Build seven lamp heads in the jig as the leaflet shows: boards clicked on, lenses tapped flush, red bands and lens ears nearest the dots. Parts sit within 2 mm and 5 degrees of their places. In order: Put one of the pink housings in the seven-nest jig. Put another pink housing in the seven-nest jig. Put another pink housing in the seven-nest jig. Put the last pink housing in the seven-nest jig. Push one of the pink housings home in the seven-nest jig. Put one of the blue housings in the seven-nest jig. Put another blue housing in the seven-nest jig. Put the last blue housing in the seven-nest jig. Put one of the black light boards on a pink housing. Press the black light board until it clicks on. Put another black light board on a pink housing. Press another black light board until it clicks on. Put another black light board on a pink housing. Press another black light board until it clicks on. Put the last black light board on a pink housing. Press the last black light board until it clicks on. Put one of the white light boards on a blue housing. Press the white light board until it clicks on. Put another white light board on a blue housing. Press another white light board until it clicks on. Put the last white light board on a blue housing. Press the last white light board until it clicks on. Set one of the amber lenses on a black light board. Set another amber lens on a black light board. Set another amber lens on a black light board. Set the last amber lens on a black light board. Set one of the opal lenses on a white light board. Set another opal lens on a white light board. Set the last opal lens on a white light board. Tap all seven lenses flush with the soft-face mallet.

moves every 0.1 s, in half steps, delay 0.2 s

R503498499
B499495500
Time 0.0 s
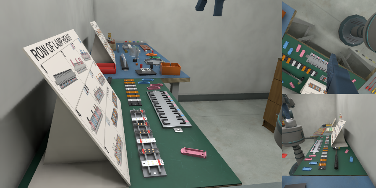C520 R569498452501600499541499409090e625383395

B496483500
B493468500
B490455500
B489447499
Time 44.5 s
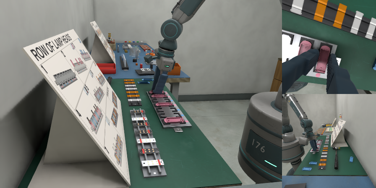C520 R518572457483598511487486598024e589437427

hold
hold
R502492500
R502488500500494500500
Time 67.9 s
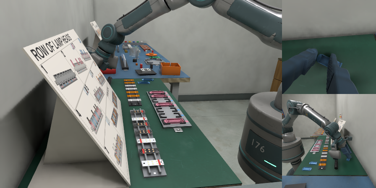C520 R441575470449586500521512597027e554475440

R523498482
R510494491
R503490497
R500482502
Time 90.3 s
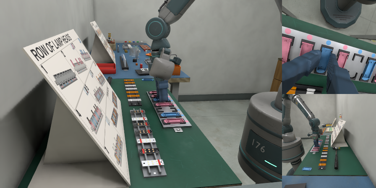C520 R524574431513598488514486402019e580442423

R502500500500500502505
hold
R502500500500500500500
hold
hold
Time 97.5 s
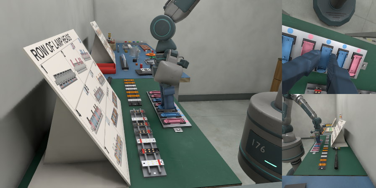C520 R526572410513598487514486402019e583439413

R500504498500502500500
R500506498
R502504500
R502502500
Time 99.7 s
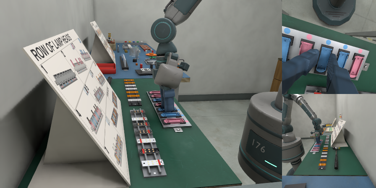C520 R526574410513598487513485402024e582439413

R497462488500482500500
R490470475498462502500
R480482455495434503500
R473494437495412503500
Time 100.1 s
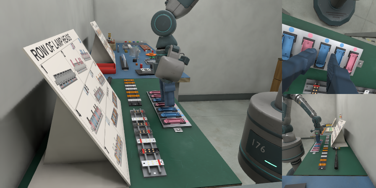C520 R526567409513598488521485403050e586437412

R464498418493402502500
R460498410492398502500
R460498408492398501500
R463498414492400499500
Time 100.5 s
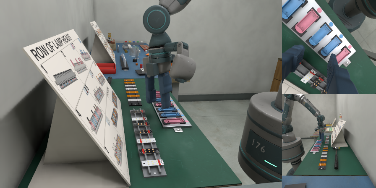C520 R519566395518598493574482435054e579441403

R471500429492410498500
R479504450493424498500
R489510473496452499500
R496516488498478500500
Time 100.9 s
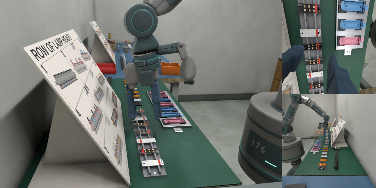C520 R512566379521598501598479498054e573447394

R500512496
hold
hold
R502496500500500500500
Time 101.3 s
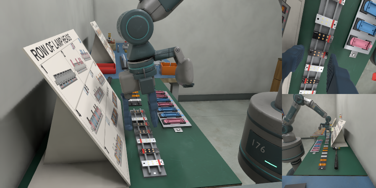C520 R510569376521598503597479514054e571449393

hold
R502498500
R502508500
R502516502
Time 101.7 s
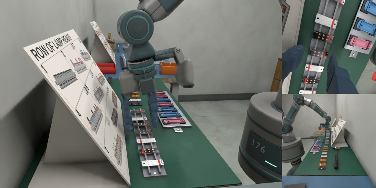C520 R510569376521598503597478514054e571449393

R502522502
R502520500
R502512500
hold
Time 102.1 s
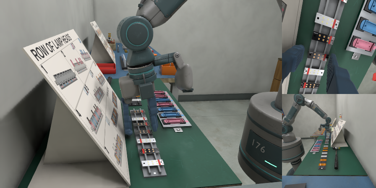C520 R510573376521598503597478514054e570450393

hold
R502498500500500500490
hold
hold
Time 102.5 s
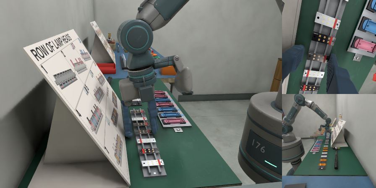C520 R510574376521598503597478514051e569451392

hold
R502494500
R502488500
R502484500
R502482500
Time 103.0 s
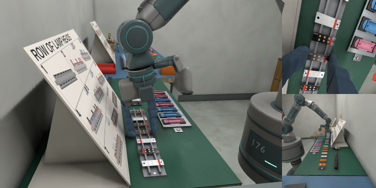C520 R510574376521598503597478514046e569451392

R502486498
hold
hold
hold
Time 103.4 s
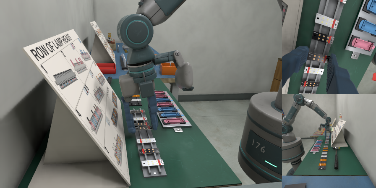C520 R510571376521598503597478514046e570450393

R502484502
R506472506
R514476529500500502500
R527490560500500504500
R540498599498500506500
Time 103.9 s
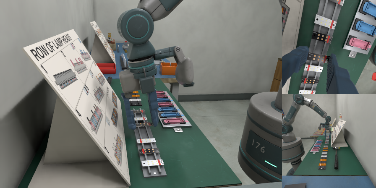C520 R511568378521598503597479514046e573447394

R552496626497500508500
R558496640499500508500
R558496639501500508500
R552498625501500506500
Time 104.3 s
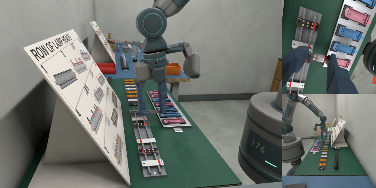C520 R521567402516599501598484514046e581440406

R545500604502500504500
R528506565502500502500
R513510529
R505520509
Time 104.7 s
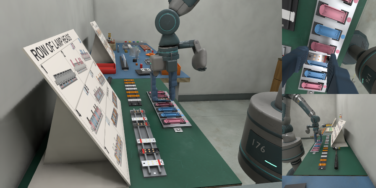C520 R529568422512599500598488514046e588436414

R504524502
R502516500
R502504498
hold
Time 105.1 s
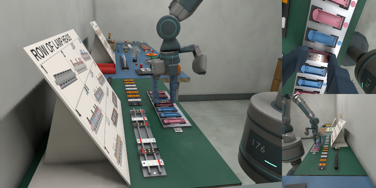C520 R530572424512599501598488514046e586437416

hold
R502498498500500500503
hold
R502496500
R502482500
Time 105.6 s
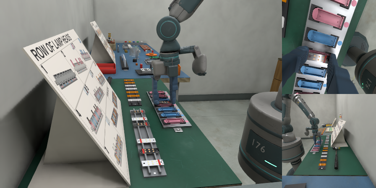C520 R530573424512599501598488514046e585438416

R502470500
R502474498
hold
hold
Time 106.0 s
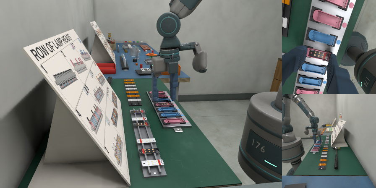C520 R530569424512599501598488514049e587437415

hold
R496498502513500507500
R488498503527500513500
R480500504546496519500
